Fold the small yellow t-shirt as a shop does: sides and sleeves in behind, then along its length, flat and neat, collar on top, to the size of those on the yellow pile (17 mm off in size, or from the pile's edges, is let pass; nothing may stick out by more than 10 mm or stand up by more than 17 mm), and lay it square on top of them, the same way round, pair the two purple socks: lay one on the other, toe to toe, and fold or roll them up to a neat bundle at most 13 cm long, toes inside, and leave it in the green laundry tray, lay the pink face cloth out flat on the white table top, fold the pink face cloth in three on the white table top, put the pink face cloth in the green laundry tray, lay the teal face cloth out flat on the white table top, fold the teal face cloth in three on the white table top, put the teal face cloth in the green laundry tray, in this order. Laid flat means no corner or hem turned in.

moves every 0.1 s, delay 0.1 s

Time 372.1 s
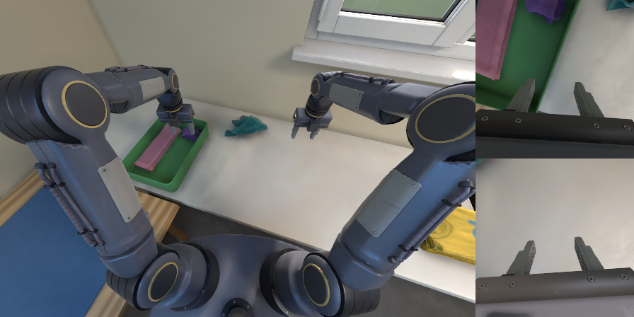C555 R562631363500600509600500495060e574541286 L448632368501600509600500495060e441539293 E503555

B499499443
B500499449
B500499459
B500500467
B500500476
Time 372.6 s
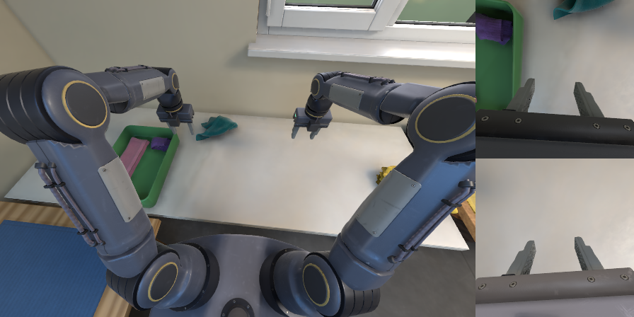C555 R562631363500600509600500495060e574541286 L448632368501600509600500495060e441539293 E503555

B500500485
hold
hold
hold
hold
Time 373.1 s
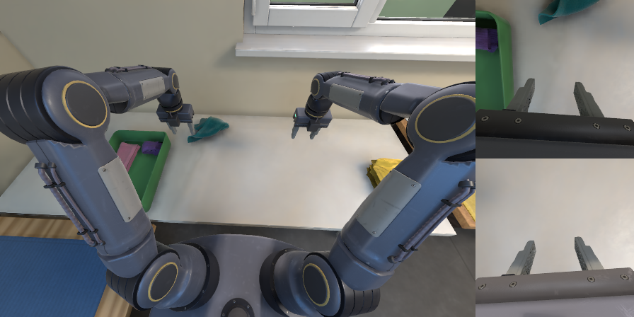C555 R562631363500600509600500495060e574541286 L448632368501600509600500495060e441539293 E503555

hold
L498501502500502500500
L497504506500505500500
L495508512500508500500
L493510516501511500500
L491513518501513500500
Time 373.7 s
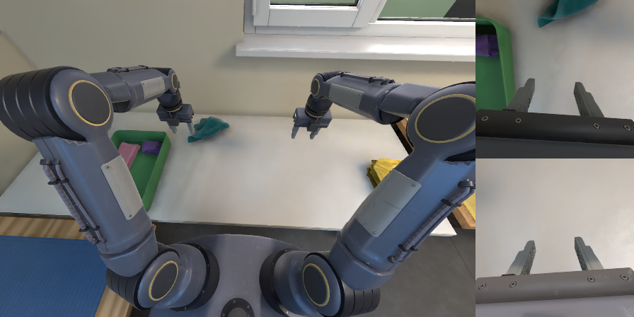C555 R562631363500600509600500495060e574541287 L447633371501600508599500489060e440541296 E503555

L491515520501514500500
L492516520501515500500
L493517519501515499500
L493517517501515500500
L493517516501515500500
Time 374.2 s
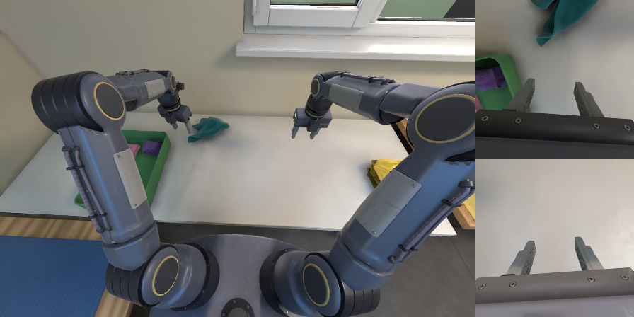C555 R562631363500600509600500495060e574541286 L442642382504600509593500464060e438549306 E503555

L495518516501516500500
L496518514501515500500
L497519513501515500500
L496519512501515500500
L497520511500515500500
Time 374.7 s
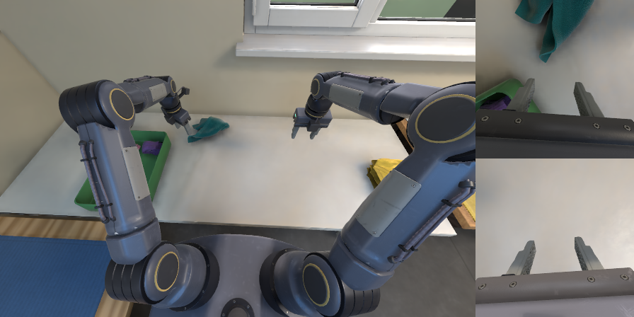C555 R562631363500600509600500495060e574541286 L440652390506599508580500439060e435558314 E503555

L498520510500515500500
L499519509500514500500
L499516507501512500500
L500512504501509500500
L500509502500506500500
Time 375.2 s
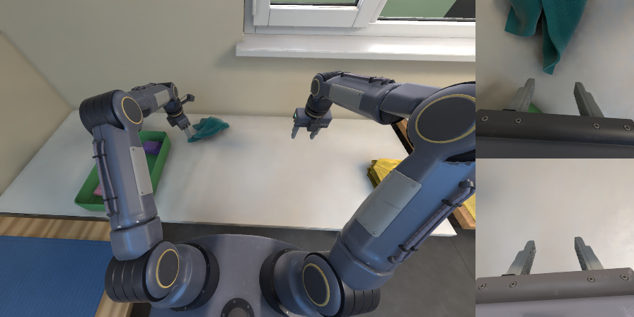C555 R562631363500600509600500495060e574541286 L439662395508599506561500421060e433568321 E503555

L500504501500503500500
L500501500
hold
hold
L500501500
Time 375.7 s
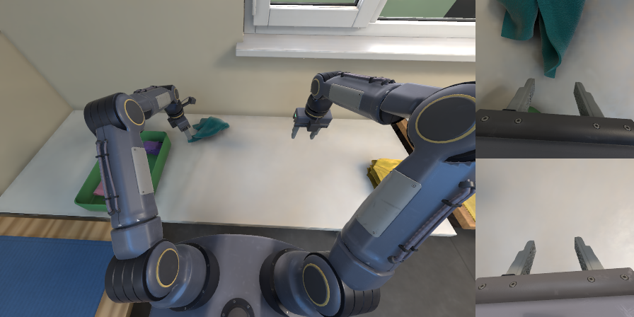C555 R562631363500600509600500495060e574541286 L439665396509599506557500418060e432571323 E503555

L500503502500500500496
L501507504500500501500
L502510504499500501492
L502513505499500502500
L502514505499500502489
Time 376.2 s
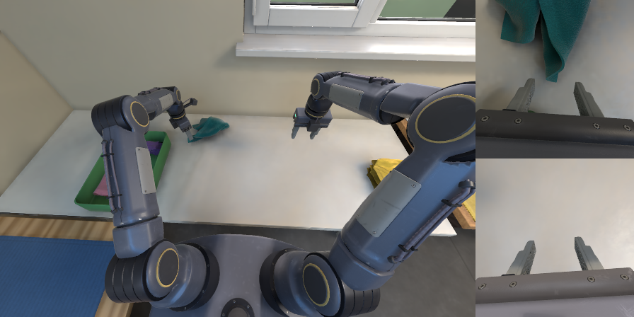C555 R562631363500600509600500495060e574541286 L439668398508600505557500418058e433574324 E503555

L503515504
L502515503
L502514502
L503512501
L503509500
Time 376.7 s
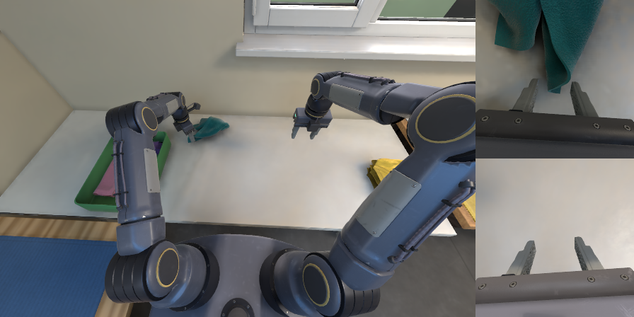C555 R562631363500600509600500495060e574541286 L440676401506600504557500418049e435580328 E503555

L502506500
hold
L500501499
hold
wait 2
L500501499
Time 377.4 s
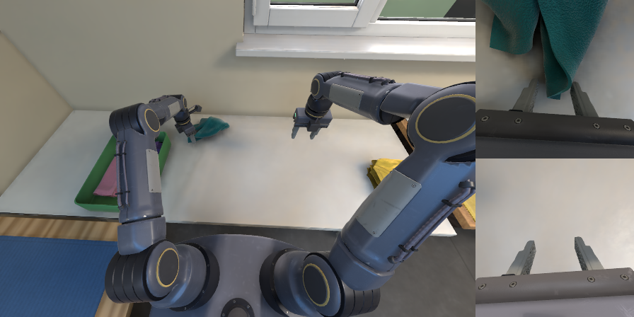C555 R562631363500600509600500495060e574541286 L441679401506600504557500418049e435583329 E503555

L500503499
L500505499
L500505499
L500505499
L500504499
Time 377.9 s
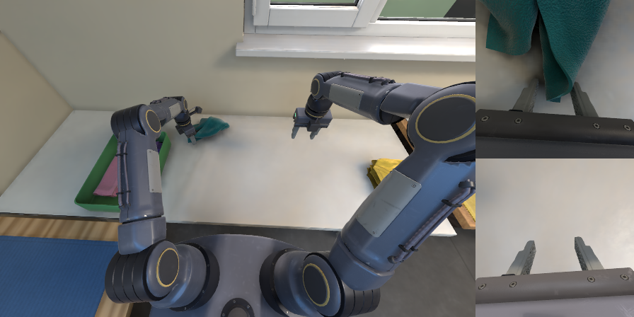C555 R562631363500600509600500495060e574541286 L441681401506600504557500418049e435584330 E503555

L500499499
hold
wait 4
L500499499500500500460
L500499499500500500460
L500499499500500500460
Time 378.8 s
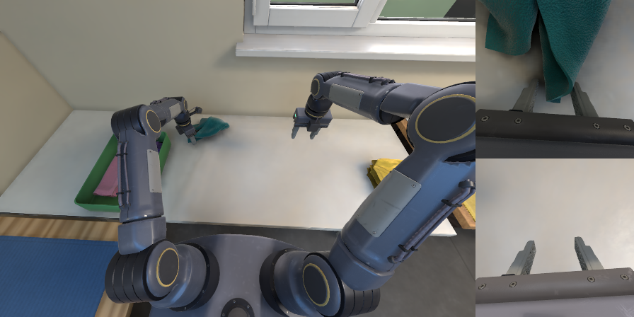C555 R562631363500600509600500495060e574541286 L441681401506600504557500418049e435584330 E503555

L500499499500500500460
L501499499500500500490
L501499499500500500492
L500499499500500500494
L500499499500500500495
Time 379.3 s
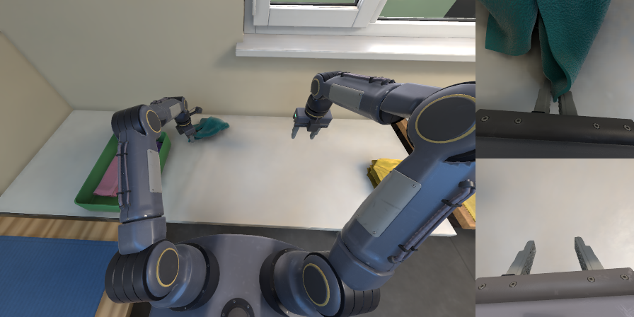C555 R562631363500600509600500495060e574541286 L441681401506600504557500418010e436584330 E503555

L500499499500500500495
L500499499500500500495
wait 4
R499499499501499500500 L501495498499500500500
R499499499502498500500 L501489497498500500500
R498499498502496500500 L502482496497500499500
R497500498503495500500 L504478495495500499500
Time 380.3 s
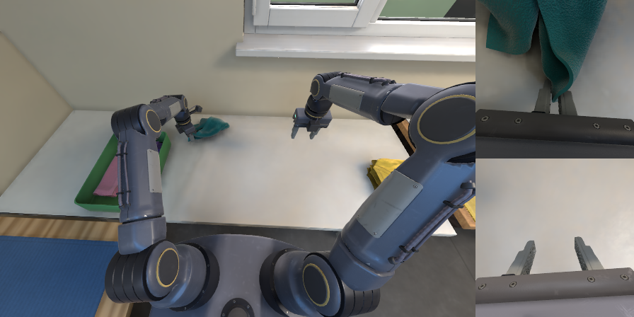C555 R562631362500599510600500497060e574541286 L441679400506600502557498418010e436584329 E503555

R496500498504493500500 L505474494494500499500
R496499498505492500500 L506471494493500499500
R495499498505492500500 L506469493493500498500
R494499498505492501500 L507469492493500498500
R494500498505492501500 L507470492494500499500
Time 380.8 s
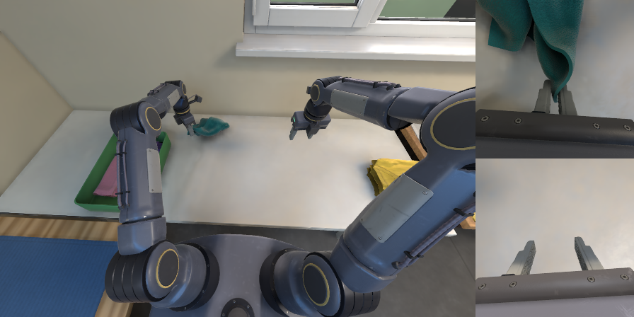C555 R560631362498598518599500510060e575540282 L444664398509599491557487419010e437581329 E503555

R495499498506492502497 L508470492496499499500
R494499498506491502500 L509471493498497499500
R493499497506490503500 L510470492499496499500
R493499497506490503500 L511470492499496500500
R492499498507489504500 L511469492499496500500
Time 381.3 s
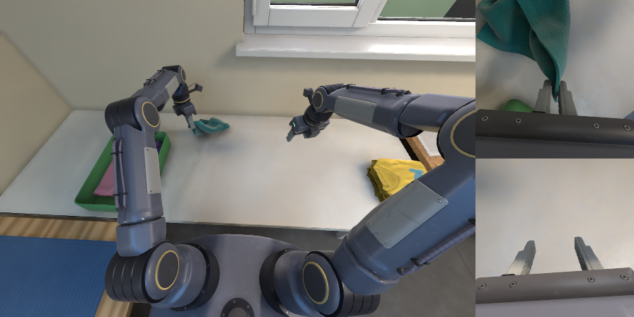C555 R557631361491596527596502526057e578539278 L448649394511598486560482422010e439575326 E503555

R492499498507489503500 L512470492499496500500
R491498498507490503500 L513470493499496499500
R491498498506490503500 L513471493500496499500
R491499498506490504500 L513471492500496499500
R491499498506489504500 L514470491499495500500
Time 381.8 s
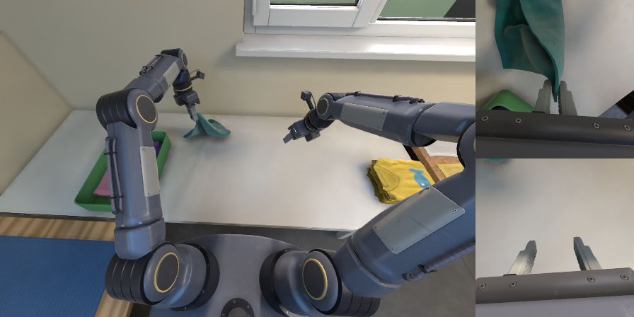C555 R552631361480591535589503545057e581538274 L455634391513598486565481426010e441567322 E503555

R491498497507490503500 L515471492499496500500
R490498497507490503500 L515472492500496500500
R490498498506490503500 L514474491500496499500
R490498498506489504500 L515474491499496499500
R489498498506489504500 L516475491499496499500
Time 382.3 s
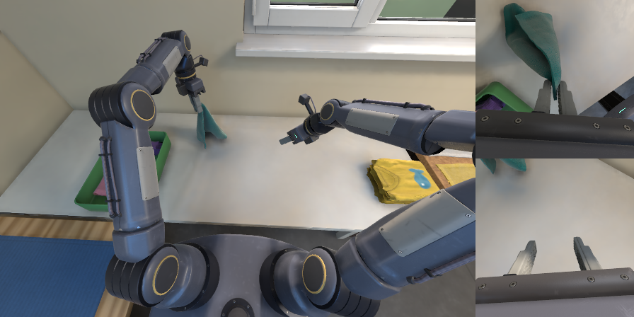C555 R547631360467586540579502561057e585539272 L462620387514598486570480432010e444560318 E503555

R490499498506490504500 L515476491500495500500
R489499497506490504500 L514476490500494500500
R489498497506490505500 L514477490500494500500
R489497497505489507500 L515478490500493500500
R488497498505489508500 L516479489500492501500
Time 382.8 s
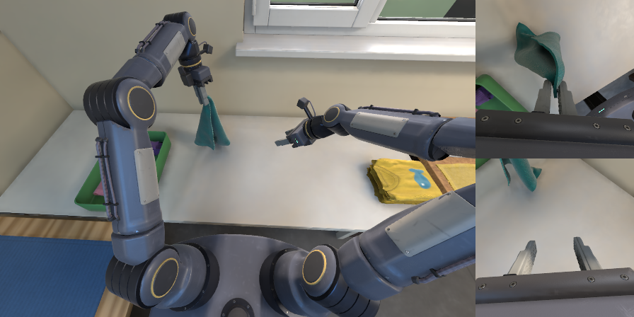C555 R542630360453578542567500574057e591542272 L470608383516598487577480439011e447555314 E503555

R488496498505489507500 L517480488501492501500
R488496498505489507500 L517480488501492501500
R487495497505490507500 L516480487501492500500
R487496497504490507500 L517481487500492500500
R487495497504490507500 L517483487500493500500
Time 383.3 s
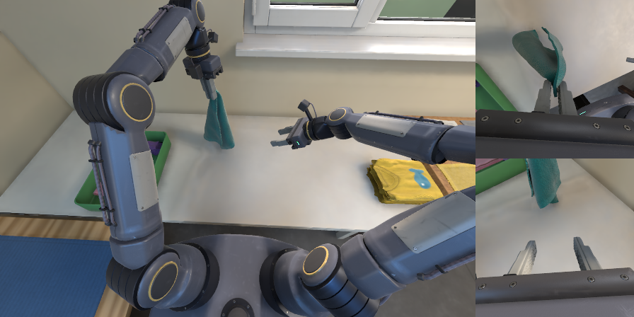C555 R535628359436567537551501586057e599549275 L479597377516598491585482451011e450549308 E503555

R488496498504490507500 L515484489500493501500
R489496498504492506500 L514486490501494501500
R492497498503494504500 L510490492501495500500
R494497498502496503500 L506493493500497500500
R496498499 L503496496
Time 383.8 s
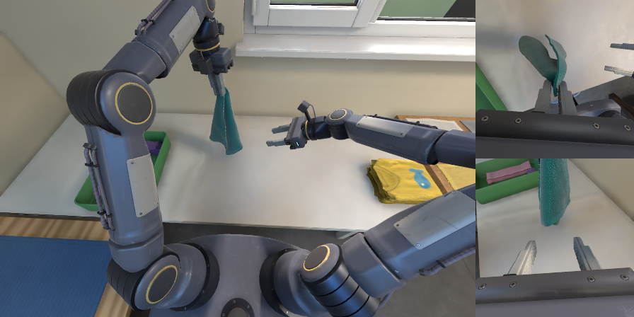C555 R530627358425558531538500593057e606556278 L486591373516598493590483460011e452546303 E503555

R498499499501499501500
hold
hold
hold
hold
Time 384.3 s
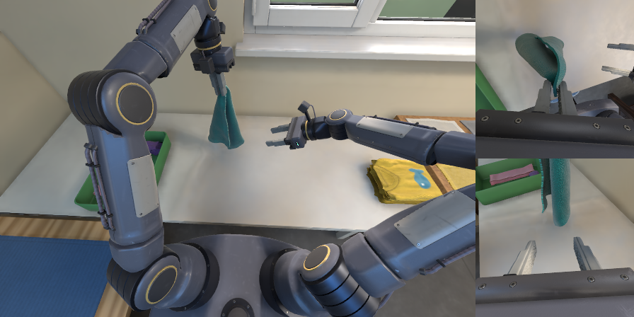C555 R530627358424557530537500593057e607557279 L487590372516598493590483461011e453545303 E503555

L498499499
hold
R499499499 L498499498
hold
hold
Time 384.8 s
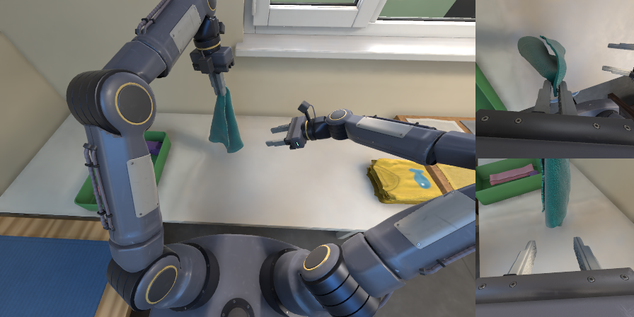C555 R530627358424557530537500593057e607557279 L487590372516598493590483461011e453545303 E503555

L499500499500499500500
hold
hold
hold
hold
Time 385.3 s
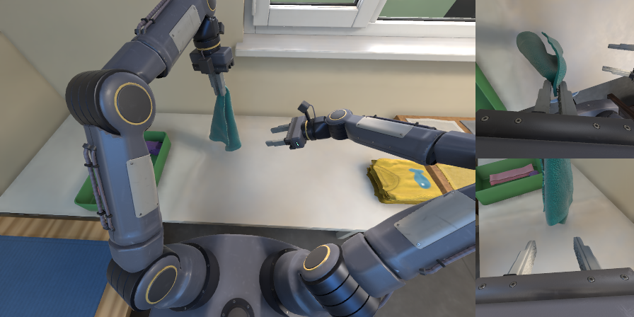C555 R530627358424557530537500593057e607557279 L487590372516598493591483461011e452545303 E503555

hold
hold
hold
hold
hold
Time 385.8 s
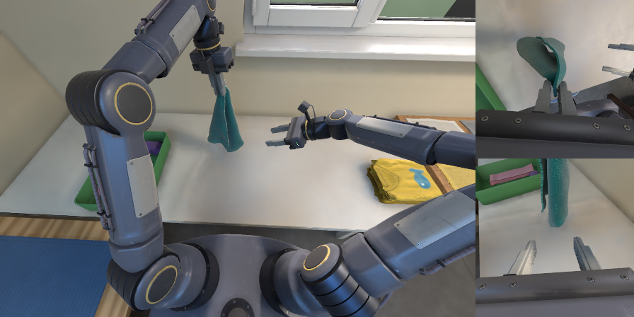C555 R530627358424557530537500593057e607557279 L487590372516598493591483461011e452545303 E503555

hold
hold
hold
hold
hold
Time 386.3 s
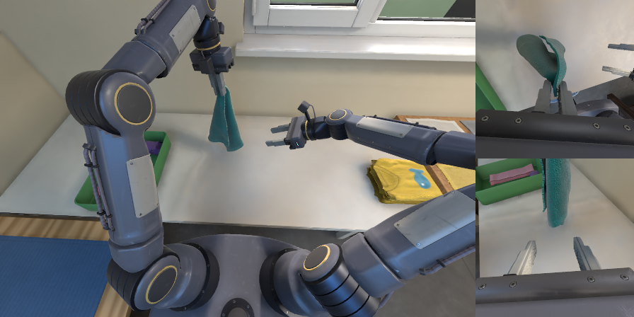C555 R530627358424557530537500593057e607557279 L487590372516598493591483461011e452545303 E503555

hold
hold
hold
hold
hold
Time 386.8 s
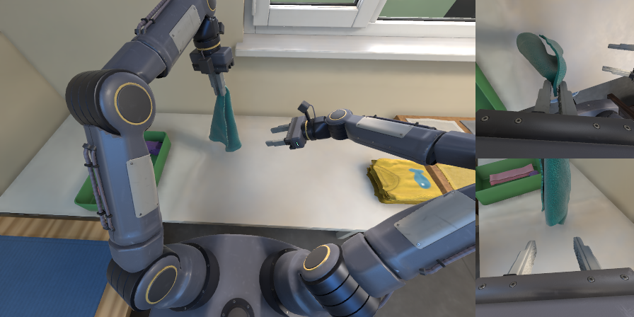C555 R530627358424557530537500593057e607557279 L487590372516598493591483461011e452545303 E503555

hold
hold
hold
hold
hold
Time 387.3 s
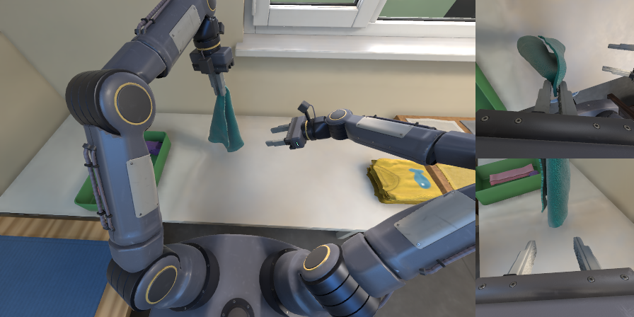C555 R530627358424557530537500593057e607557279 L487590372516598493591483461011e452545303 E503555

hold
hold
hold
hold
hold
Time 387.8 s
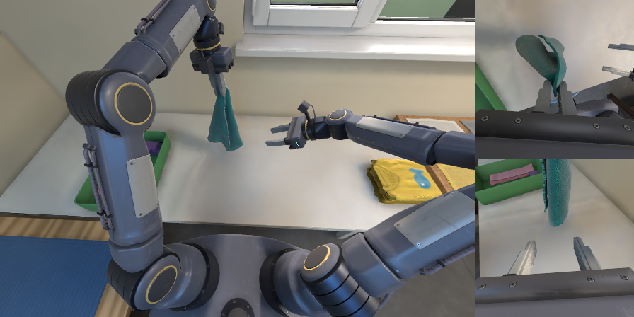C555 R530627358424557530537500593057e607557279 L487590372516598493591483461011e452545303 E503555

hold
hold
hold
hold
hold
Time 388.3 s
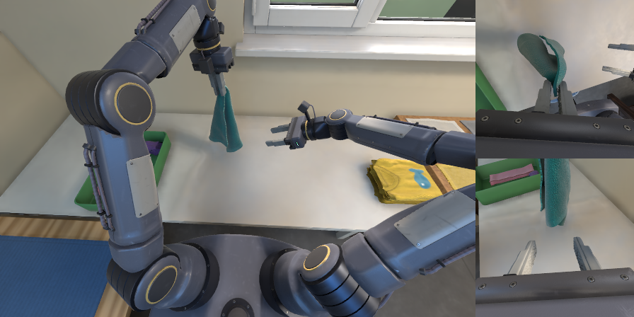C555 R530627358424557530537500593057e607557279 L487590372516598493591483461011e452545303 E503555

hold
hold
hold
hold
hold
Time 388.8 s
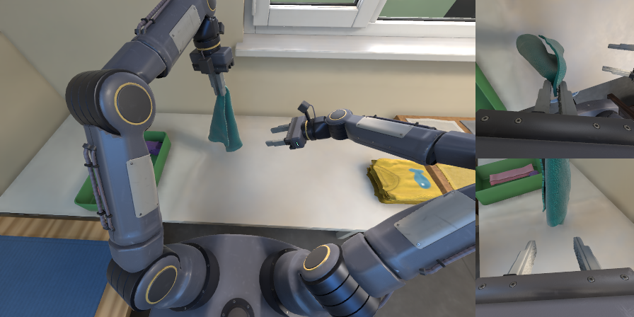C555 R530627358424557530537500593057e607557279 L487590372516598493591483461011e452545303 E503555

hold
hold
hold
hold
hold
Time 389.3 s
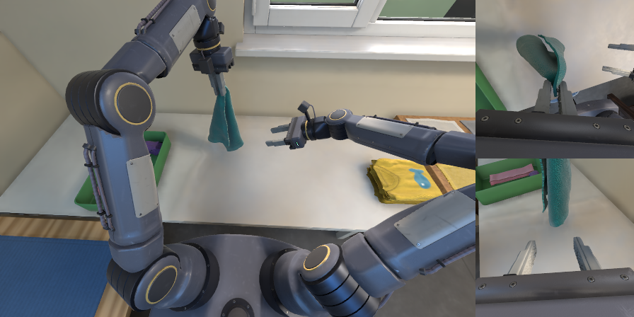C555 R530627358424557530537500593057e607557279 L487590372516598493591483461011e452545303 E503555

hold
hold
hold
hold
hold
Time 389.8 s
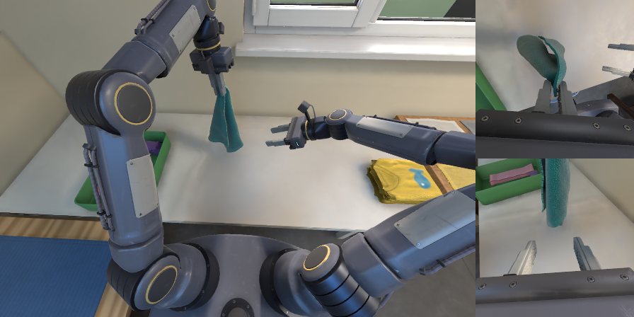C555 R530627358424557530537500593057e607557279 L487590372516598493591483461011e452545303 E503555

hold
hold
hold
hold
hold
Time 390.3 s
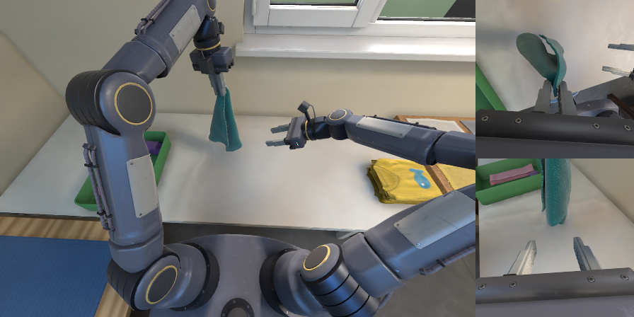C555 R530627358424557530537500593057e607557279 L487590372516598493591483461011e452545303 E503555

hold
hold
hold
hold
hold
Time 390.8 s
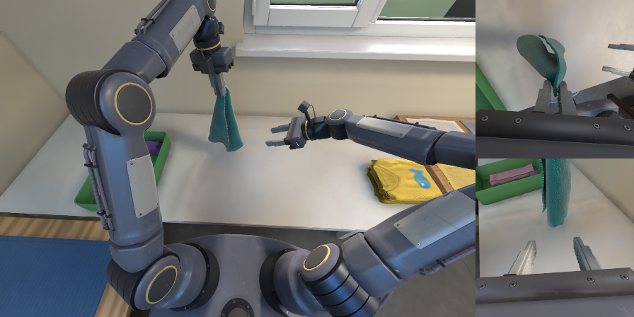C555 R530627358424557530537500593057e607557279 L487590372516598493591483461011e452545303 E503555

hold
hold
hold
R499499499500500500497
R496500497
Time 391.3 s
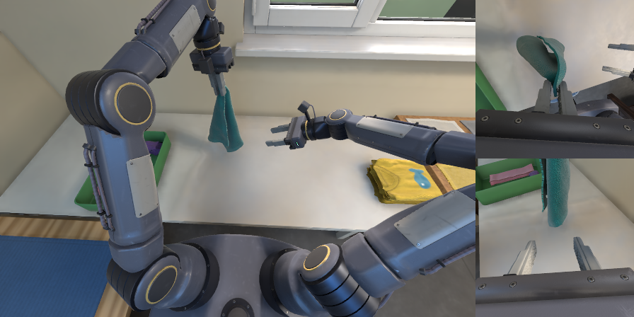C555 R530627358424557530537500593057e607557279 L487590372516598493591483461011e452545303 E503555

R492500494500501500500
R486501491500502500497
R482501490501503501497
R480502489501503501500
R478503489501503501500 L500499499
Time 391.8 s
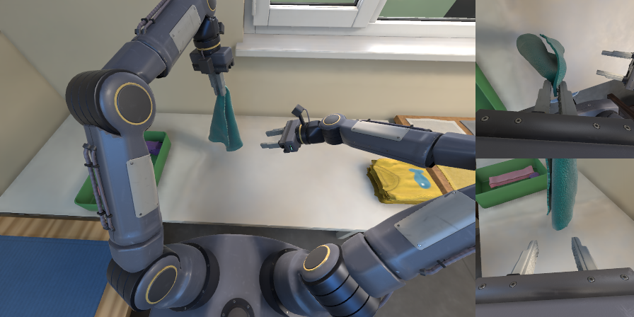C555 R524627355424556533540500592051e606556278 L487590372516598493591483461011e453545303 E503555

R477503491501503501500
R477504493501504502496
R478505495501504502500
R479506496500504501500
R480506498500503501500
